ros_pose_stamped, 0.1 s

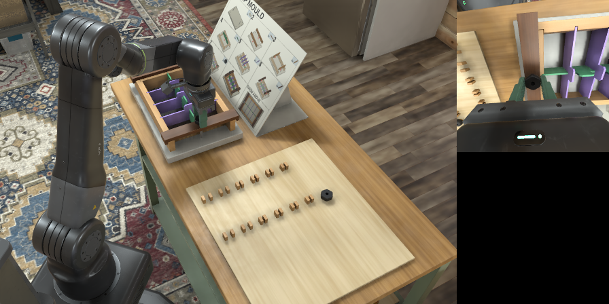R 536 -144 104, 0 0 -100, 73 69 0, 32. Base. Camera -395 -523 1084, 63 20 -75, 30 -96 -1
pose: {position: {x: 0.5355, y: -0.1439, z: 0.1039}, orientation: {x: -0.396, y: -0.918, z: -0.001, w: 0.001}}
gripper: {position: 0.0318}
base: {forward: 0.0000, left: 0.0000, turn_left: 0.000}

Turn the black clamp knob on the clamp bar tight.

pose: {position: {x: 0.5365, y: -0.1443, z: 0.1036}, orientation: {x: -0.613, y: -0.790, z: 0.001, w: 0.004}}
gripper: {position: 0.0000}
base: {forward: -0.0001, left: -0.0001, turn_left: 0.000}
